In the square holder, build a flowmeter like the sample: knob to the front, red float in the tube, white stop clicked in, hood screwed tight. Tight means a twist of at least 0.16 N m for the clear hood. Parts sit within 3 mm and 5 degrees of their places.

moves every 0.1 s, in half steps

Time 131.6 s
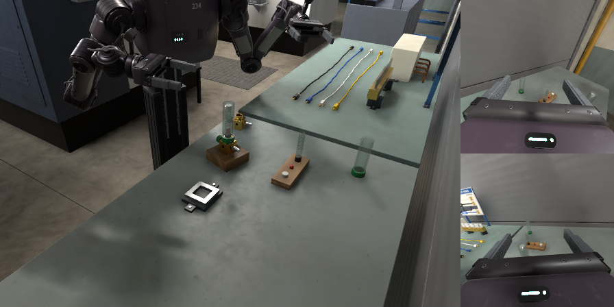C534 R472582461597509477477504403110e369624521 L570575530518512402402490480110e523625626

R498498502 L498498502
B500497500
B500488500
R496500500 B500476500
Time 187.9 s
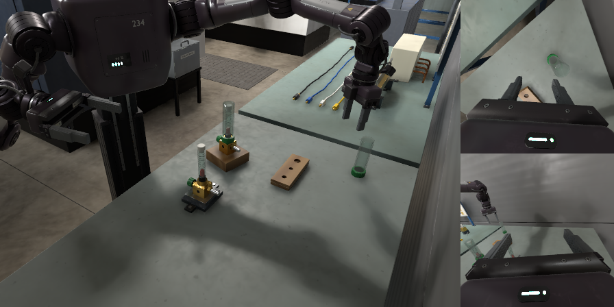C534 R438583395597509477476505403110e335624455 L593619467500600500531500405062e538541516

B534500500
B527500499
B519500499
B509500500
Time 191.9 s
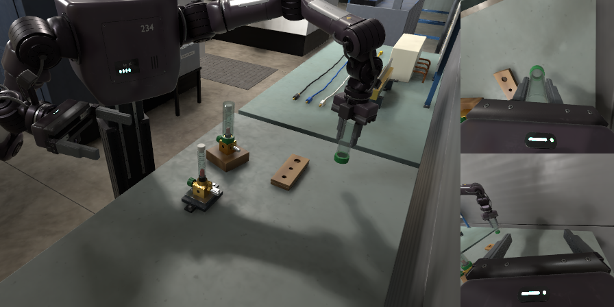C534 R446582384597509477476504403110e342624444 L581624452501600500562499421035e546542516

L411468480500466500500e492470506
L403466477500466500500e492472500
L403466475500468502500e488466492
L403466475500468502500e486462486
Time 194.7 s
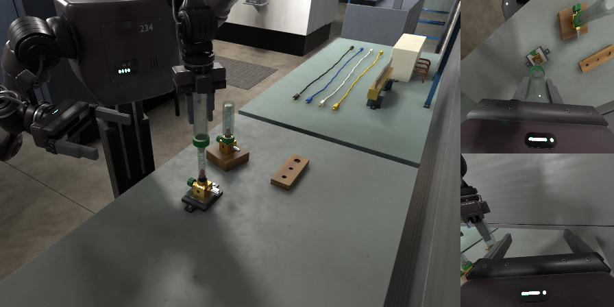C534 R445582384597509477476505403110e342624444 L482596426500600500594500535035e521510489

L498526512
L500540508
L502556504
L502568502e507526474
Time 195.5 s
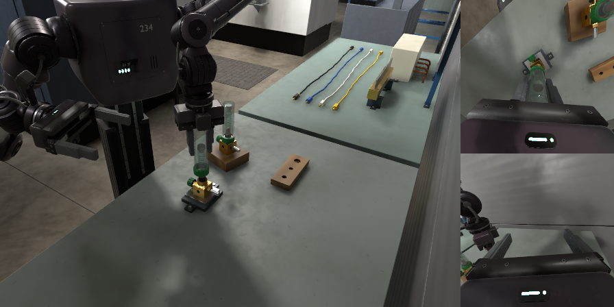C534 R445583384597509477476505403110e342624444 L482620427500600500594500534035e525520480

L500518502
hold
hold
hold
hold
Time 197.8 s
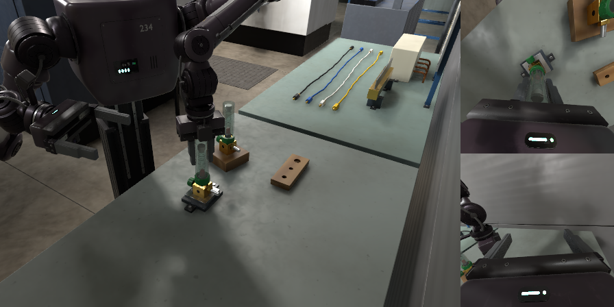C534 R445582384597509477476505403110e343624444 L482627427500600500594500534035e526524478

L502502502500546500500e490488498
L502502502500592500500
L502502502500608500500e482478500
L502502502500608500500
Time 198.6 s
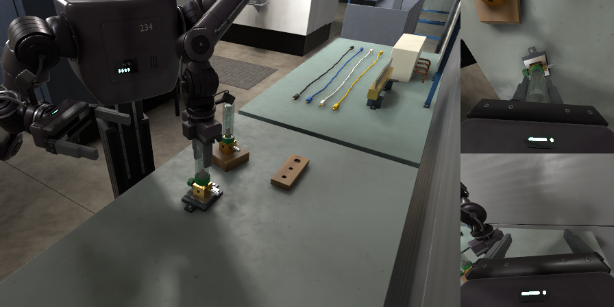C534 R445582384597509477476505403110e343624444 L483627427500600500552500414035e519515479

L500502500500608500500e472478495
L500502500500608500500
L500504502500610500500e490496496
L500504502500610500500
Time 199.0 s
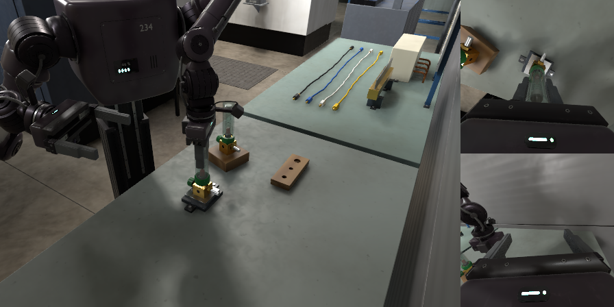C534 R445582384597509477476505403110e343624444 L483627426500600500472500404035e514511479

L500504502500608500500e498504496
L498504502500610500500
L498504502500610500500e500504494
L498504502500608500500
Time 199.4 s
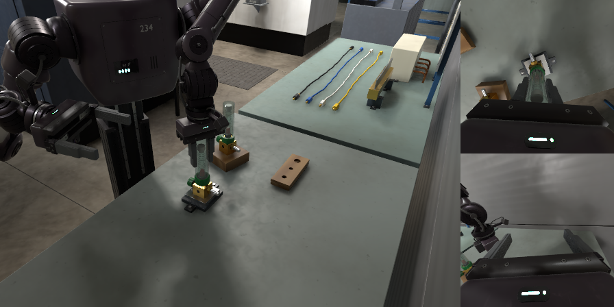C534 R445582384597509477476505403110e343624444 L482627426500600500410500456035e514511478

L498504502500608500500e502504496
L498504504500610500500
L498504504500610500500e498500498
L498504504500608500500e500502496
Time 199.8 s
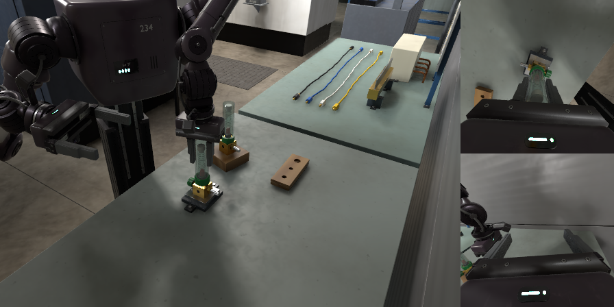C534 R445582384597509477476505403110e343624444 L482627426500600500407500537035e513510478

L500504504500608500500e504504496
L500504504500610500500
L500504504500610500500e500502498
L500504506500608500500
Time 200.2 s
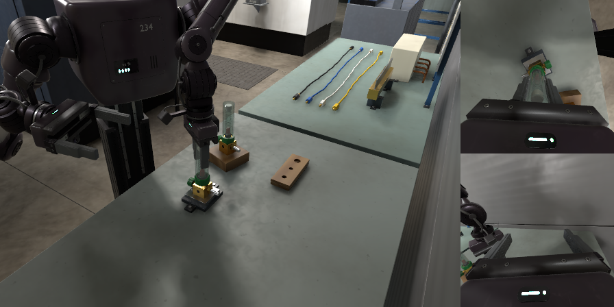C534 R445582384597509477476505403110e343624444 L482627426500600500465500594035e513510478

L500504504500608500500e502504498
L500504504500602500510
L500504504500562500507
L500504504500522500500
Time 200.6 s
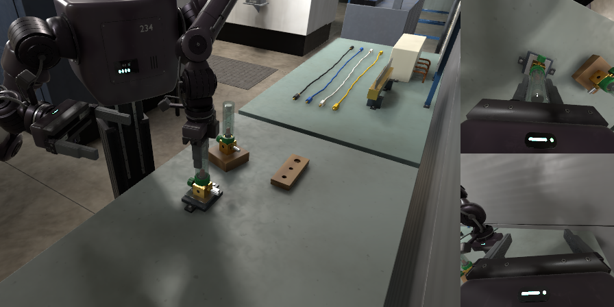C534 R445582384597509477476505403110e343624444 L482627427500600500531500595038e512509479

hold
L500498502500492500500
L500498504500454500500
L500498504498412500500
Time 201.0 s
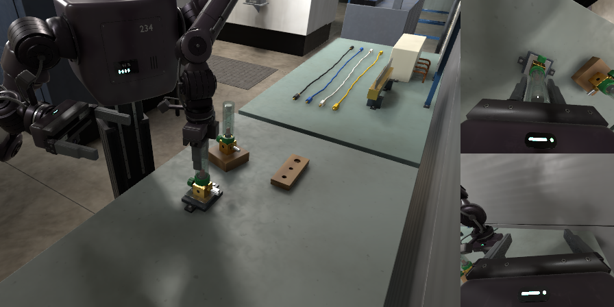C534 R445582384597509477476505403110e342624444 L482628427500600501518499598042e513510478

L502498502498394500500
L502498502500392500500
L500498502500392500500e520522495
L500500504500392500500
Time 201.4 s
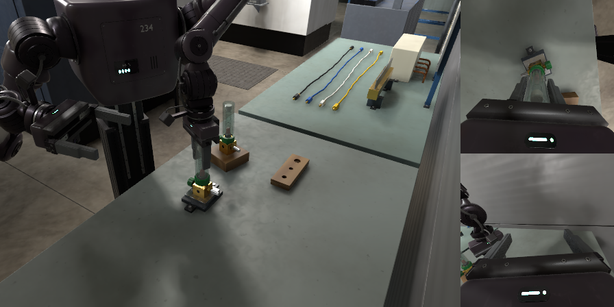C534 R445582384597509477476505403110e343624444 L482627427500600500440500580042e519516478

L500500504500392500500
L500498502500392500500e516524496
L502498502500392500500
L502500502500392500500
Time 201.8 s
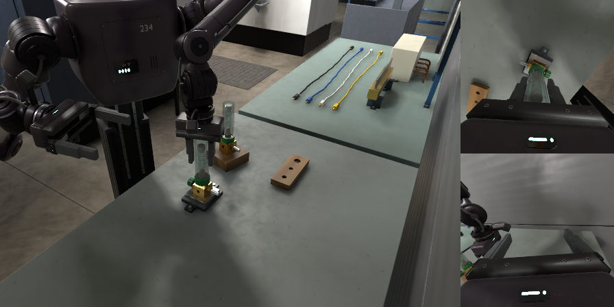C534 R445583384597509477476505403110e343624444 L482627427500600500400500509042e523521478

L500500502500392498500e516522496
L500498502500390498500
L500498504500390500500
L500500504498392500500e512520498
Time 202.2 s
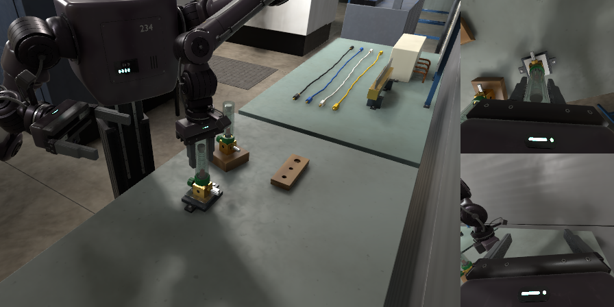C534 R445582384597509477476505403110e342624444 L482627427500600501427500432042e527527477

L500500502498392500500
L500498502500392500500
L500498502500392500500e508520496
L500498502500392500500
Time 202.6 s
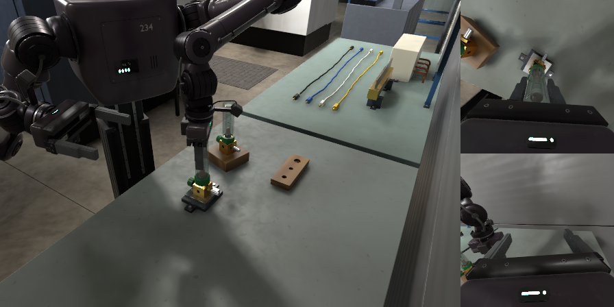C534 R445582384597509477476505403110e343624445 L482627427500600500501500400042e529531477

L502500504500392500500e500506498
L502498504500392500500e498496500
L500498504500392500500
L500498502500392500500e498498498
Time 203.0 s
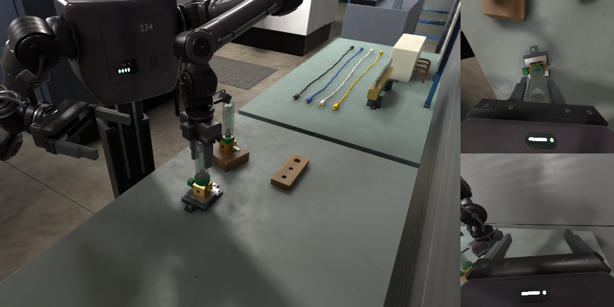C534 R445582384597509477476504403110e343624445 L482627427500600500575500434042e530533477

L502500502500392500500e496494500
L500498502500400500500
L500498502500438500500
L502500502500478500500
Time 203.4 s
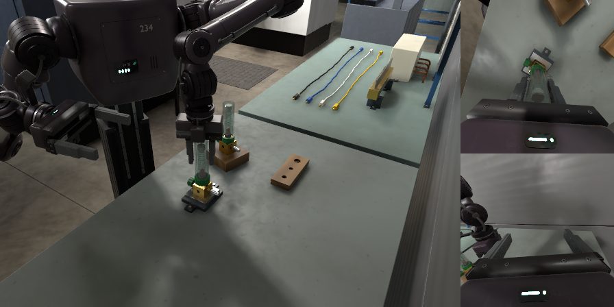C534 R445582384597509477476505403110e343624444 L482627427500600501600500496042e530533477

hold
L500498504498502500484
hold
L500498502500500500500
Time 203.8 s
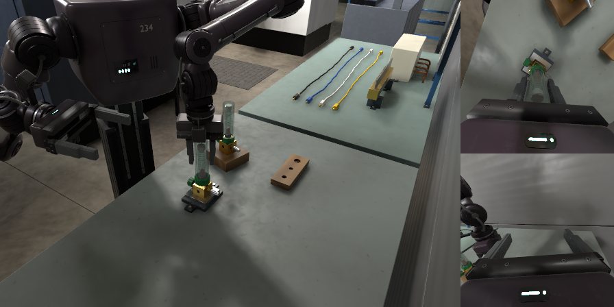C534 R445582384597509477476505403110e342624444 L482627427500600500600500497042e530534477

L500500502
hold
hold
L500500504500508500500
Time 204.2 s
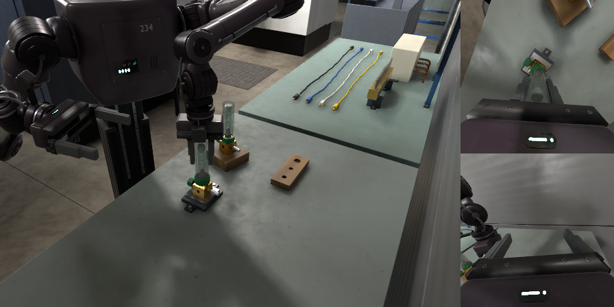C534 R445582384597509477476505403110e342624444 L482627427500600500600500497036e530534477

L500500504500546500500e494488500
L500500504500588500500
L500500504500606500500e488480500
L500500504500608500500
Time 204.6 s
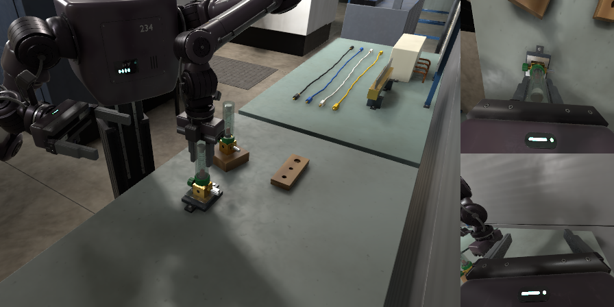C534 R445583384597509477476505403110e342624444 L482627427500600500583500444036e529530477

L500500504500608500500e488478500
L500500502500608500500
L500500502500608500500e484478500
L500500502500608500500
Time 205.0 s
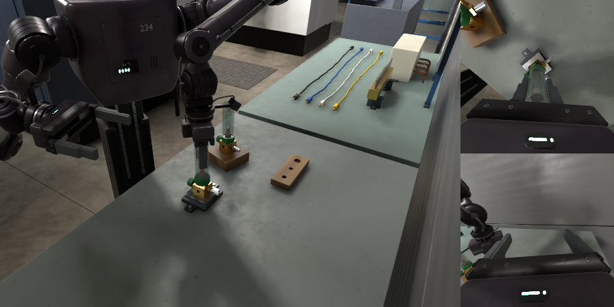C534 R445583384597509477476505403110e343624444 L482627427500600500515500401036e526525478

L500500502500610500500
L502500502500608500500e480476497
L502502502500608500500
L500502502500608500500
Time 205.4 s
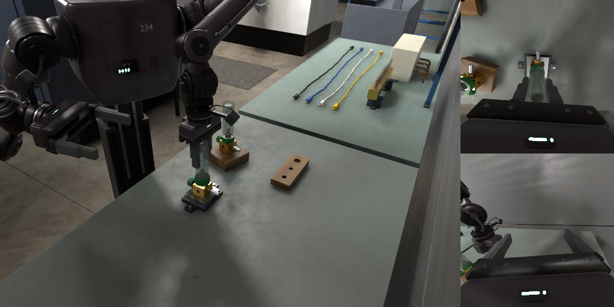C534 R445582384597509477476504403110e343624444 L482627427500600500437500423036e522520478

L500502502500610500500e478476497
L502502502500610500500
L500502502500608500500
L500502502500608500500e474478499
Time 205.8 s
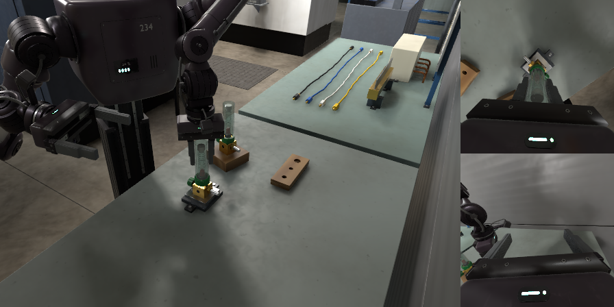C534 R445582384597509477476504403110e343624445 L482627427500600500400500496036e518515478

L500502502500608500500
L500502502500608500500
L500502502500608500500e490492498
L500502502500608500500e496500496
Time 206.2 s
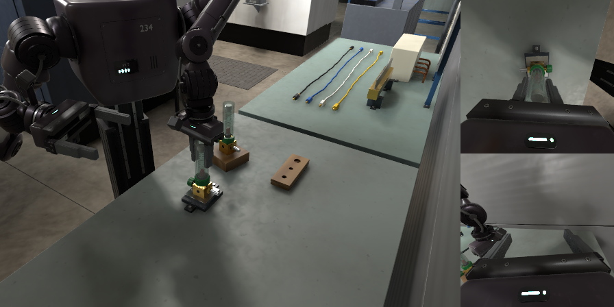C534 R445582384597509477476505403110e343624444 L482627427500600500429500571036e513511478

L500502502500608500500e502504496
L500502502498610500500
L500502502500610500500e500502498
L500502502500600500500
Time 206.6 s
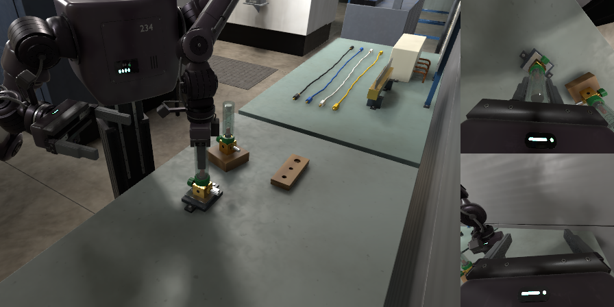C534 R445582384597509477476505403110e343624444 L482627427500600500506500600036e513510478

L500502502500562500500
hold
hold
L500502502500500500500
hold
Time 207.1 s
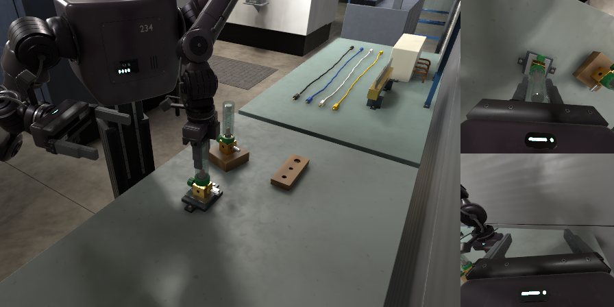C534 R445582384597509477476505403110e343624444 L482627427500600500533500594036e512510479

hold
L500502504500498500510
L500502504500498500506
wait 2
L500500502
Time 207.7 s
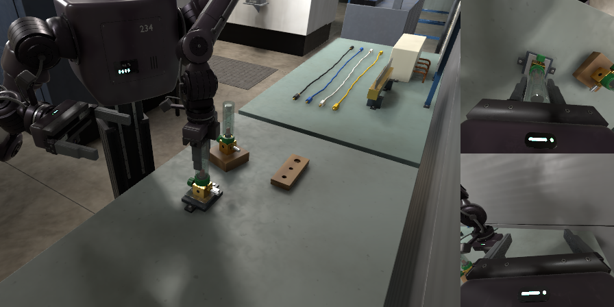C534 R445583384597509477476505403110e342624444 L482628427500600500533500594042e512510478

hold
L500498502500492500500
L500498502498454500500
L500500504498412500500
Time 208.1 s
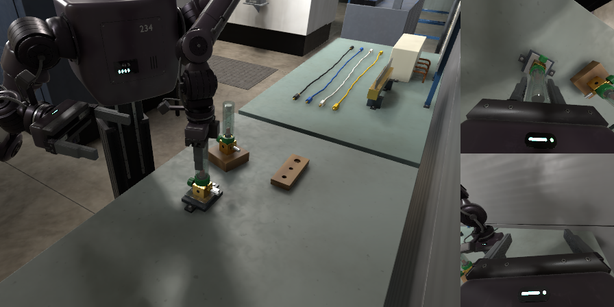C534 R445582384597509477476505403110e342624444 L482628426500600500508500600042e513511478

L500500504500396500500
L500498502500392500500
L500498502500392500500e520522497
L500500504500392500500
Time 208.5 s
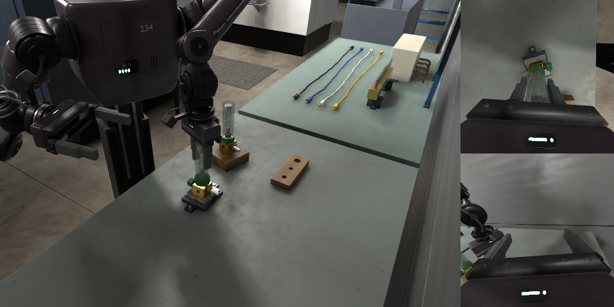C534 R445582384597509477476505403110e342624444 L482628427500600500440500580042e519516478

L500500504500392500500
L500498502500392500500e518522496
L502498502500392498500
L502500502500392498500
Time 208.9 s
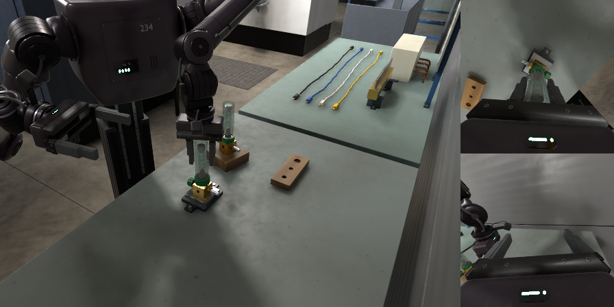C534 R445582384597509477476504403110e343624444 L482628427500600501400500499042e523521478

L500500502498392500500
L500498504498392500500e512522498
L500500504500392500500
L500500504500392500500
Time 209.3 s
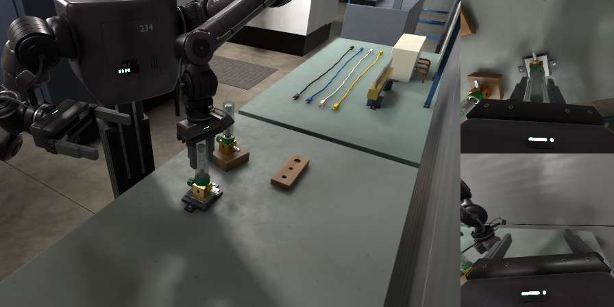C534 R445582384597509477476505403110e343624444 L482628427500600500434500425042e527527477

L500498502500392500500e510520496
L500498502500392500500
L500500504500392500500
L500500504500390500500e508520498
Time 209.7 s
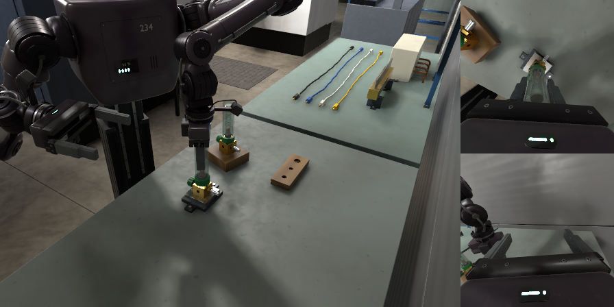C534 R445583384597509477476505403110e343624445 L482628427500600500511500401042e530532477

L502498502500390500500e498498500
L500498502500392500500e496496498
L498498504500394500500
L500500502500392500500e498500498
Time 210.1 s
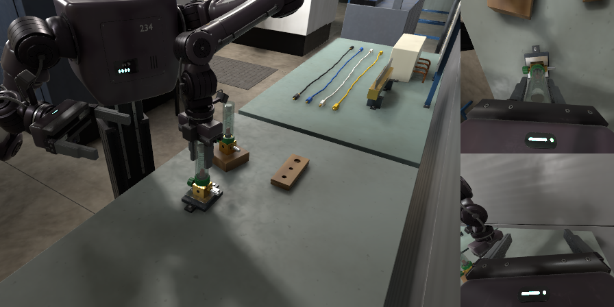C534 R445582384597509477476505403110e343624444 L482628427500600500581500442042e530533477

L502500502500390500500e496496498
L502498504500400500500
L500498504500438500500
hold
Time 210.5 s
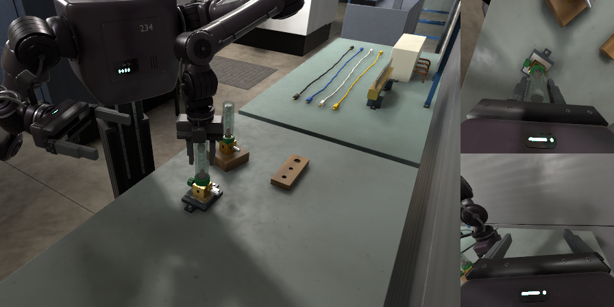C534 R445582384597509477476505403110e343624444 L482628427500600500600500497042e530534477

hold
L500500502500500500485
hold
hold
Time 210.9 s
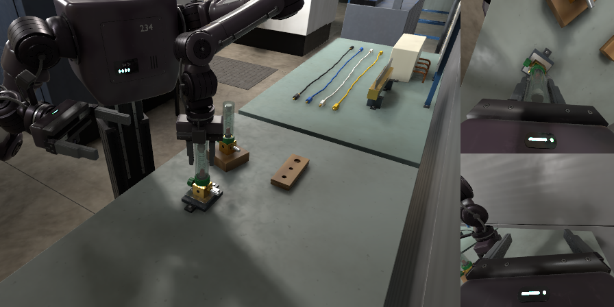C534 R445582384597509477476505403110e343624445 L482628427500600501600500497035e530534477

hold
hold
hold
L500498504498508500500
L500498504498546500500e494486502
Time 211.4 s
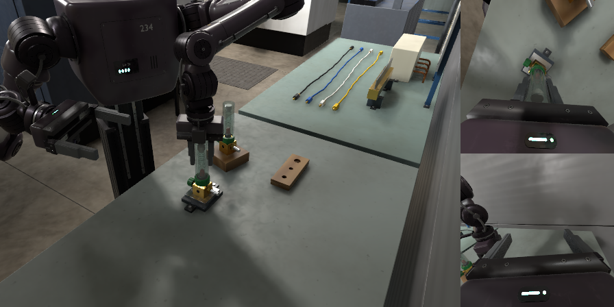C534 R445583384597509477476505403110e343624445 L482628427500600500600500496035e531534477

L502498502500588500500
L502498502500606500500
L500498502500608500500e488478500
L500498504498608500500
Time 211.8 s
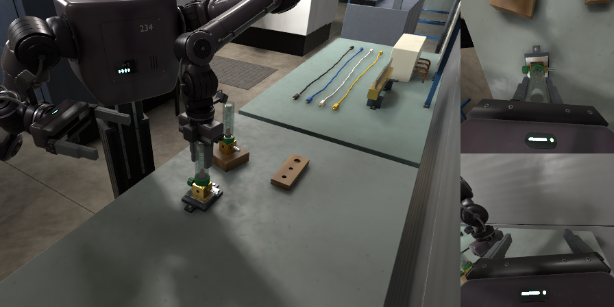C534 R445582384597509477476505403110e342624444 L482628427500600501570501428035e528530477

L500498504498608500500e484476500
L502498502500608500500
L502500502500608500500
L502500504500610500500e484476502
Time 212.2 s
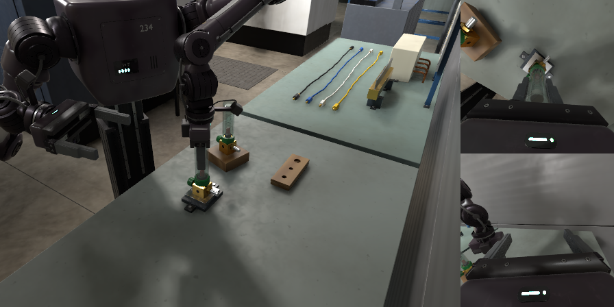C534 R445582384597509477476505403110e343624444 L482628427500600501494501400035e526525477

L500500504498608500500
L500500504500608500500
L502500502500608500500e480476497
L502500502500608500500
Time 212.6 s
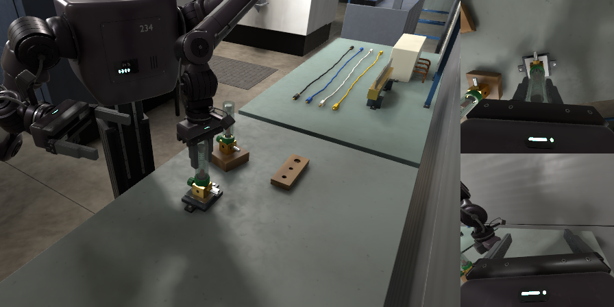C534 R445582384597509477476505403110e343624444 L482628427500600500429500430035e522519478

L500500502500608500500
L500500502500608500500e474476499
L502500502500610500500
L502500504500608500500
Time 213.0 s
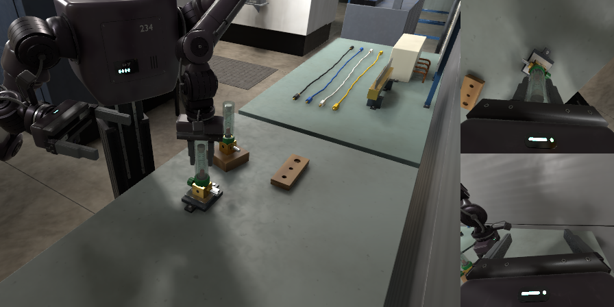C534 R445583384597509477476505403110e343624444 L482628427500600500401500517035e517514478

L500500504500608498500
L500500504500608498500e484490496
L502500502500608500500
L502500502500608500500e496500496
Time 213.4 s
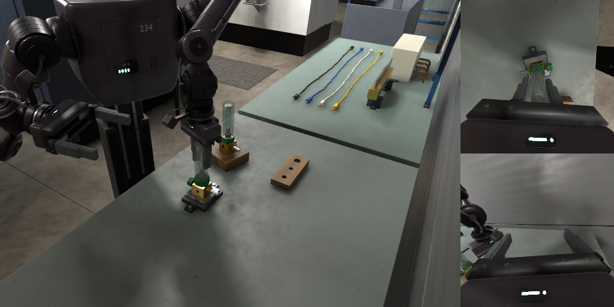C534 R445582384597509477476505403110e343624444 L482628427500600500446500584035e513511478

L500500502500610498500e500504496
L502500502500610498500e502506496
L502500502500600500510
L502500502500562500507
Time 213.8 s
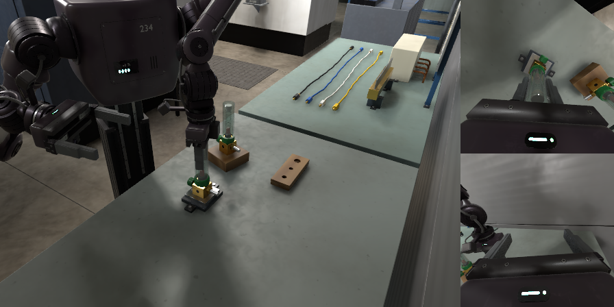C534 R445582384597509477476505403110e343624444 L482628427499600500524500597035e513511478

hold
hold
hold
L500498504
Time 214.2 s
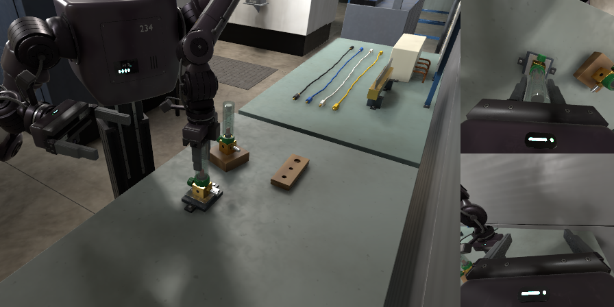C534 R445583384597509477476505403110e343624444 L482628426500600500533500595042e513510478

L500498504500492500500
L500498504500454500500
L500498502500412500500
L500500502500396500500
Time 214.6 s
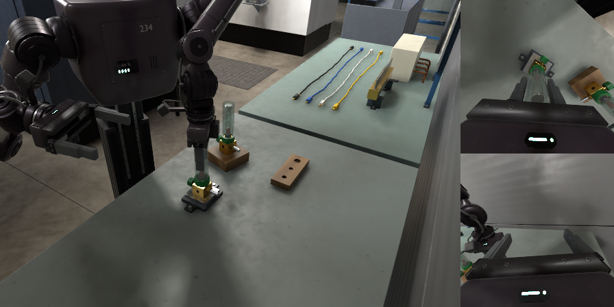C534 R445582384597509477476505403110e343624444 L482628427500600500498500600042e515513478

L500500502500394498500
L500500504500392498500e518522494
L500498504498390500500
L500498504498390500500
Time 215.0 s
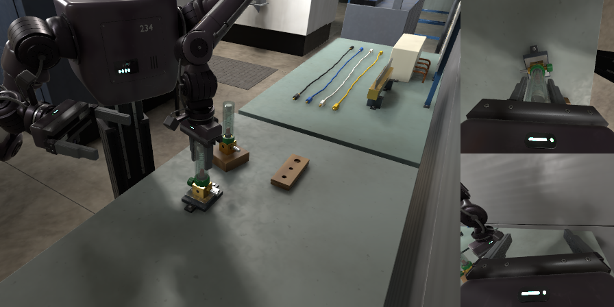C534 R445582384597509477476505403110e342624444 L482628427500600500425500566042e521518478

L500500504500392500500e516522496
L502500502500392500500
L502498502500392500500
L500498502500392500500
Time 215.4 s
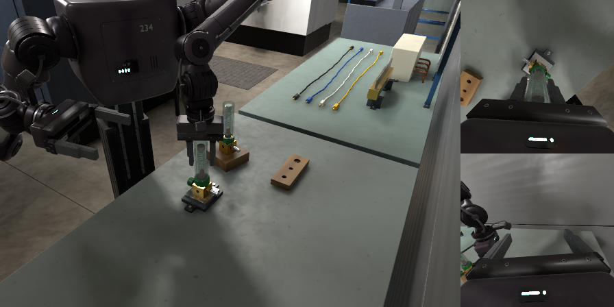C534 R445583384597509477476505403110e343624444 L482628427500600500401500488042e525523478

L500500502500392500500e512522496
L500500504500392500500
L500498504500392498500
L500498502500392498500e510520496
